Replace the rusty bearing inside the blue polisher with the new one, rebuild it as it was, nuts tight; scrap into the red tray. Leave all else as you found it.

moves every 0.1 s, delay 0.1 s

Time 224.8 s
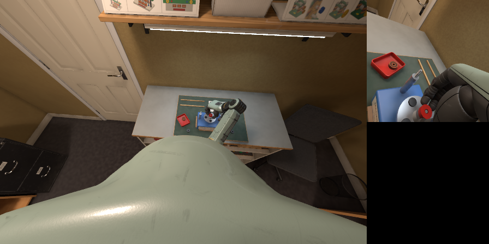C562 R550694369501600501428500569025t519534649i530578650m508579650r487549580e525654283

R500500500499459500500t500505500i500496500m500494500
R500499500499467501500i500496500
R500499500498483501500t500499500i500495500m500500499
Rt500508498i500496499m500496498r500500499
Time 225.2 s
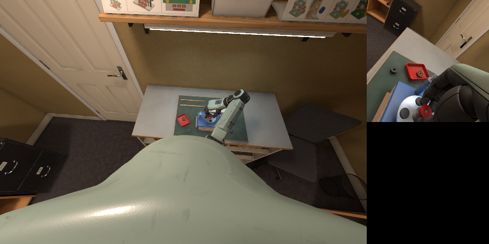C562 R550694369499600501404499529020t520536649i531576650m508575651r487549580e532646294

Rt501519494i499492497m499491496r500500497
Rt502524492i499491496m499489495r500500496
Rt501520494i499492497m499490496
R500499499500501500500r500500497
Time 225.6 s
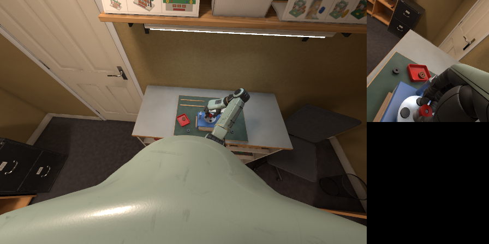C562 R550694369499600500404500529017t520538648i531575649m508574650r487549576e532646295

R499499499500513499500r500500497
R499499499500528499500r500500497
R499499499501538500500t502520493i498491497m500489496r500501497
R500500499501543500500t503523492i498490497m500488495r500501497
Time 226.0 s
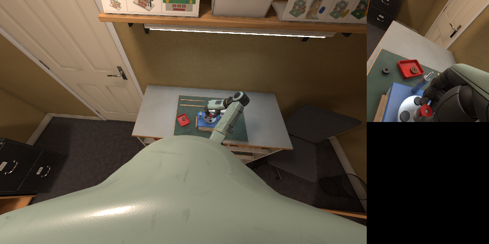C562 R550694369500600500421500561017t519538648i531574649m508575650r487549572e527652286

R500500500500544500500t504525491i498489497m500486495r500501497
R499499500500542500500t504526490i498488496m499486494r500501497
R499499500501540500500
R500500500501538500500r500501498
